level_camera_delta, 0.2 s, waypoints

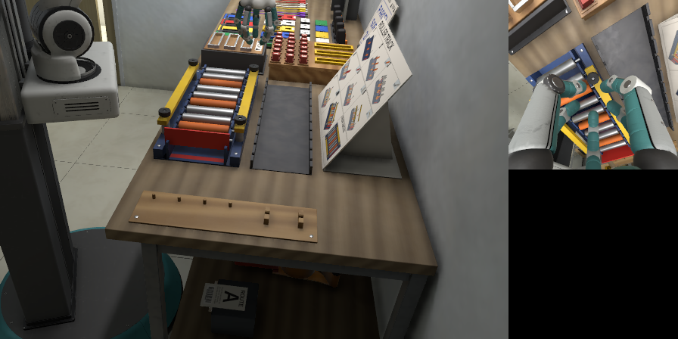R 31 442 1337, 0 100 0, 3 0 -100, 44, tips 0 -30 146, 29 -9 147, 18 24 147, -17 24 147, -28 -10 147. Base. Camera 1425, 3 56 83, 100 -6 0

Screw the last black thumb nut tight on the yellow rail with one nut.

R500485500500498500500t500500500i500500500m500500500r500500500l500500500 B500500500
